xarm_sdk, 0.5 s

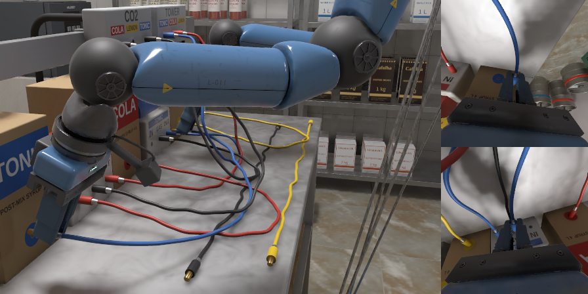R 546 -4 74, 40 12 -91, 1 99 13, 12. L 552 511 81, 42 0 -91, 0 100 0, 12. Base. Camera 209 966 364, 24 -92 -31, -97 -25 0
right.set_servo_cartesian([545.9, -4.3, 74.3, 171.6, 23.5, 176.0])
right.set_gripper_position(112)
left.set_servo_cartesian([552.0, 511.4, 80.7, 179.9, 24.8, 179.9])
left.set_gripper_position(112)
base.move(0.0, 0.0, 0.0)

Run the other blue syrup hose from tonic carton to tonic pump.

right.set_servo_cartesian([565.4, 35.2, 56.0, 171.5, 23.5, 176.4])
right.set_gripper_position(0)
left.set_gripper_position(0)
base.move(-0.1, 0.0, 0.0)
